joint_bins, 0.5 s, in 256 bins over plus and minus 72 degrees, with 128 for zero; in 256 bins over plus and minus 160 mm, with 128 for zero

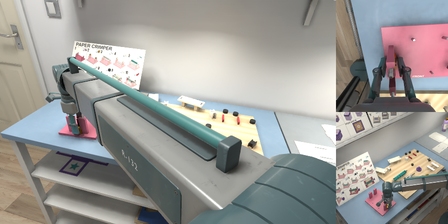R joints 39 84 137 129 0 -84 -42, 613 -452 37, 0 0 -100, 6 -100 0, 29. Torso joints 635. Base. Camera 132 112 529, 17 -84 -52, -97 -23 5

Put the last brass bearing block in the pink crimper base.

128 133 127 127 128 123 128 88 128 128 128 128
